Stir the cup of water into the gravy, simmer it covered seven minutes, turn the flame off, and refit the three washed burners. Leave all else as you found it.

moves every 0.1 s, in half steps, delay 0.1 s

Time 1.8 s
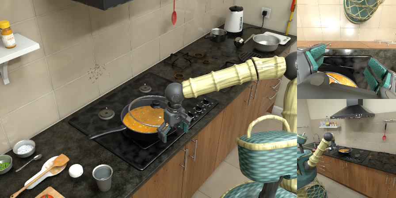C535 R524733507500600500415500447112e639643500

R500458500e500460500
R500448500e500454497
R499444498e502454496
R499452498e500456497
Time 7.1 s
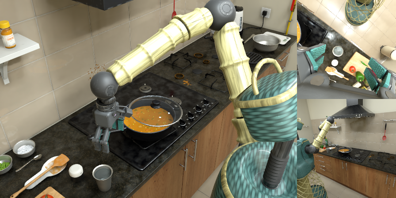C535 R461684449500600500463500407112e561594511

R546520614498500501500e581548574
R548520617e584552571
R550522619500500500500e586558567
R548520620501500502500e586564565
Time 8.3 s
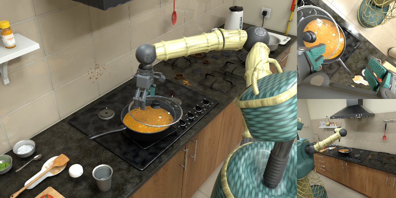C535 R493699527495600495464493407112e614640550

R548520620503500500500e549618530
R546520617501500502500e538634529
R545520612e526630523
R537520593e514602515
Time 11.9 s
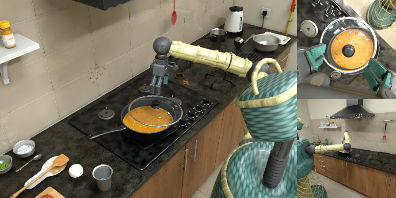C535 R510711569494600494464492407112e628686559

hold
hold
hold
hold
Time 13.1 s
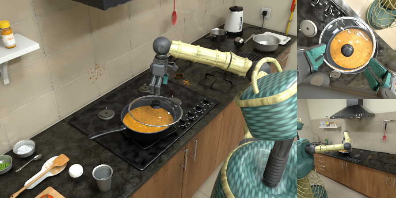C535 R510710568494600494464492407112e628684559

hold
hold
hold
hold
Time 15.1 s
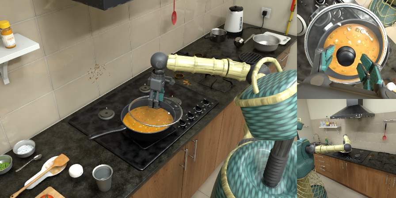C535 R506729565493600493464491407072e628688559

R500498497500500500460
R499500498500500500490
R500500500500498500490
R500500500500498500490
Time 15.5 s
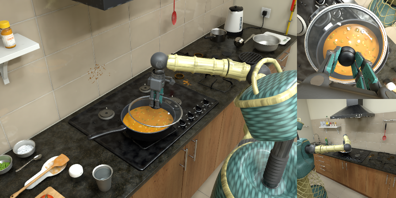C535 R506729565493600494464492407042e629688559

R499500498500500500500
R499500498
hold
hold
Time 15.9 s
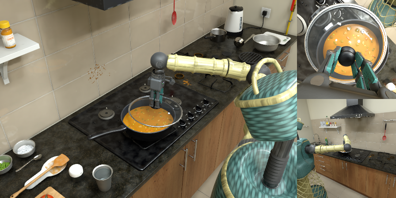C535 R506729565494600494464492407042e628688559

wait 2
R499482498503500498500
R501462502505500493500e485484504
R509444521508500491500e487480503
R522440544508500491500
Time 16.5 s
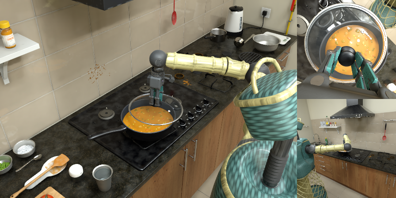C535 R507725567497600496464495407042e627687559

R530454571506500495500
R536478588
R541492600
R543494604
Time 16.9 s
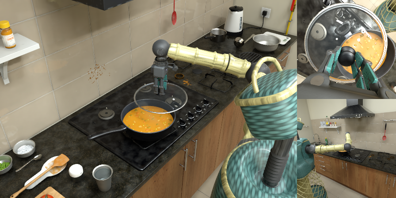C535 R514719583500600499464499407042e628686559

R543494601
R543492601
R545490599
R542490596
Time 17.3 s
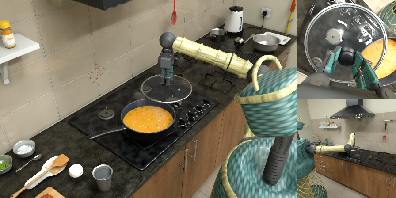C535 R523720607500600498464498407042e630689559

R540488590
R538488587
R531508572
R522536551
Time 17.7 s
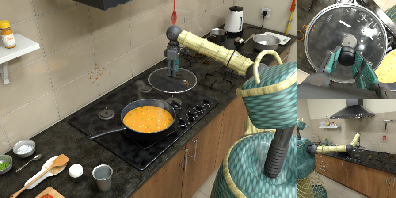C535 R532721627500600498464498407042e628687559

R509566518504500499500
R498582491
R491590476
R490584475
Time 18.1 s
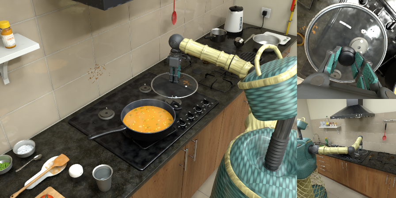C535 R537740638500600500463500407042e630691559

R490566475
R492548473
R493532475
R488526471
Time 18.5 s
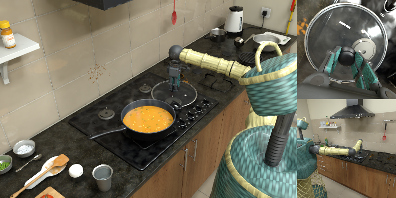C535 R537755638499600501462501408042e632695558

R485516471
hold
hold
hold
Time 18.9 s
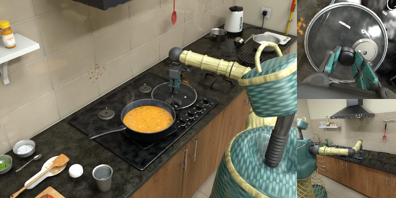C535 R537757638499600501462501408042e633696558

R489508473496494498538
hold
hold
hold
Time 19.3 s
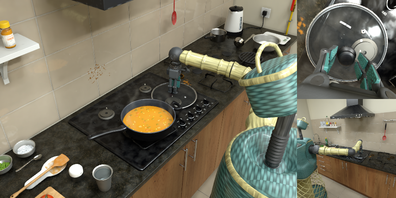C535 R537756638499600502462501407061e633696558

hold
hold
hold
hold
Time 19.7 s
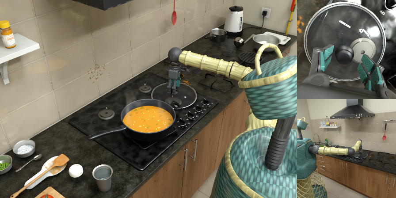C535 R536756636500600502463501407080e632696558

hold
hold
R498492491
R497468490497498500532
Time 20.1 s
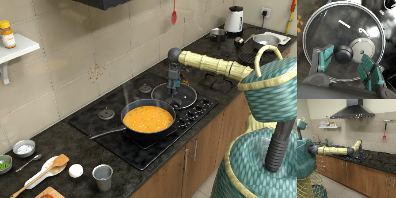C535 R536756636500600501463501407080e632695558

R491440476496494498500
R482428458495490494500
R462434423496480485500
R448452391497472480500
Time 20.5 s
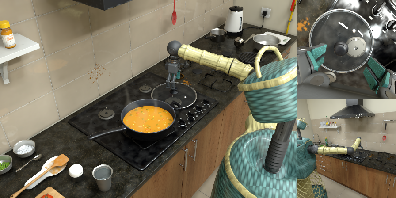C535 R534742631502600501468501405112e631693558

R441464376496468478500
R440468374496466478500
R440468374494466477500
R438468376494468477500e447450506
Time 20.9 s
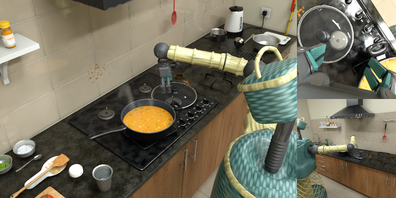C535 R524735609515599502489504401112e624683560

R437472377497468480500
R437480377500468480500
R438486378502468480500
R439496380505468481500e436456497
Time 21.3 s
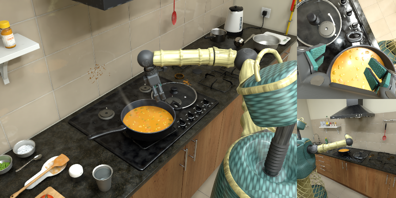C535 R510728579531595509516504401112e610668560

R439504383509468483500e432462495
R441510386510468484500e424464491
R445516391512468486500e418462486
R449520395512468486500e404458478
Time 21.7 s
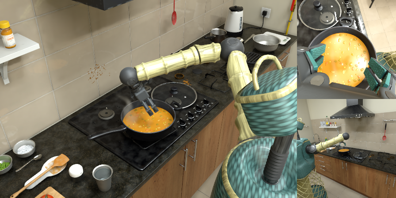C535 R497727555539589524537508408112e590653558

R451520399513468487500e390456470
R451522401513468487500e380454460
R448518391515468486500e368458448
R441508376516468485500e361460436
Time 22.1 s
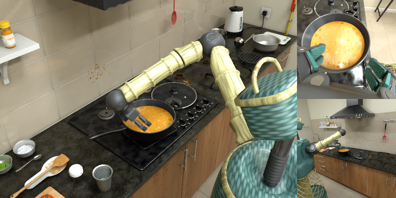C535 R484731529541579545562513422112e566643550

R438506368516468485500e357464424
R439508370516468485500e362472418
R442510378515468486500e366482410
R445514388515468486500e371488400
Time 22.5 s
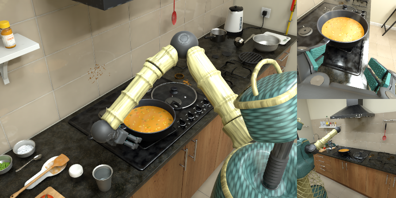C535 R471732501536567564580513442112e534635534

R444512386515468486500e378492393
R439508377516468485500e383500386
R440508374516468485500e389508381
R441512379516468485500e398512377
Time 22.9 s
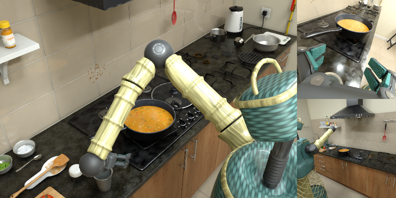C535 R458734476526555579593509464112e507633511

R442518383515468486500e409518374
R446528390515470486500
R461554418510478490500e436510370
R479576453506488495500e453496372
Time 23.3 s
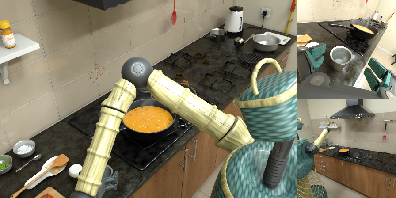C535 R446740451513544589599501486112e486637483

R492570483e473490397
R498548497e487490431
R501522502e497492470
hold
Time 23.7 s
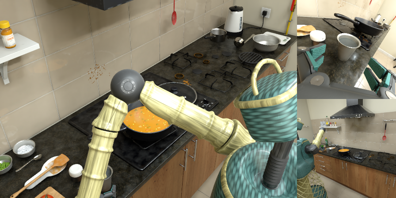C535 R444753448510541590599500489112e479636460

R500500500
hold
hold
hold
hold
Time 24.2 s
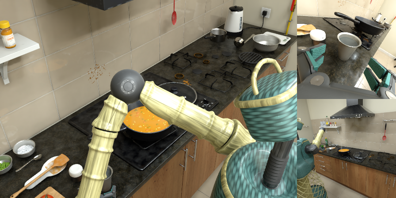C535 R444753448510542590599500489112e479636459

R501500502
hold
R501500504
R502502506
hold
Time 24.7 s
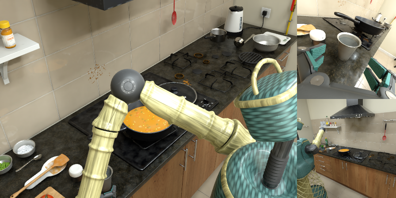C535 R444753448510542590599500489112e479636460

R500500500
hold
hold
R501504514500498500500e505486486
R502510534e508476481
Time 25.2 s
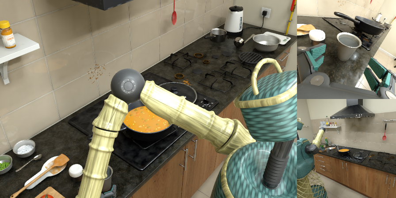C535 R444754449510542590599500489112e479636460

R504516550e507486499
R504522560e506500523
R505526565e504508535
R506526559e503510536
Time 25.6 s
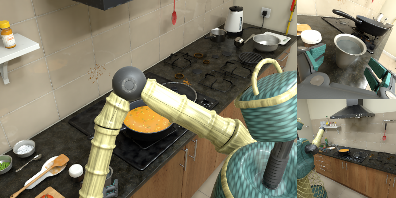C535 R445758460510542590599500489112e480633460

R505520545
R505514532
R502508516
R502502506
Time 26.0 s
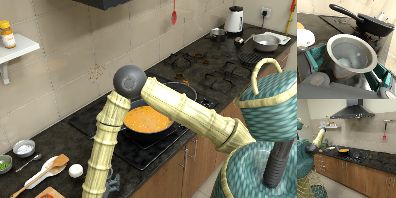C535 R446761469509542590599500490112e481635465

R503500500
R502500499499500498460
R500500500499500498460
R499498498500500500460
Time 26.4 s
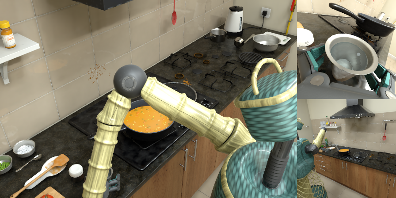C535 R446762470510543590599499490104e481635466

R499498498501500502460
R500500497500500500460
R502500499500500500490
R502500499500500500490
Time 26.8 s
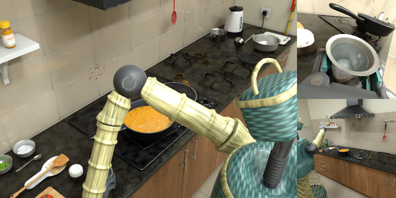C535 R446762469510543590599500490069e481635466

R500500500500500500490
hold
hold
hold
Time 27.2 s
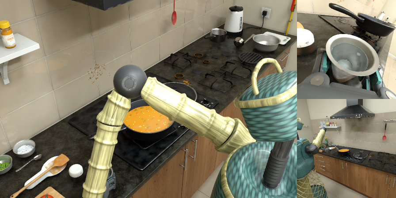C535 R446762469509543590599500490069e481635466

hold
hold
hold
R500482500e509488508
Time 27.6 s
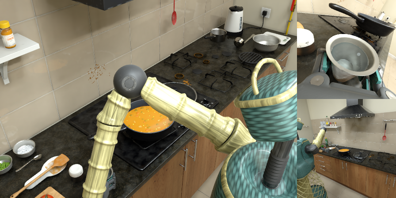C535 R446762469509543590599500490069e481635466

R501462502e519474511
R506440508e530454512
R510424513e540442515
R516412523e553432522
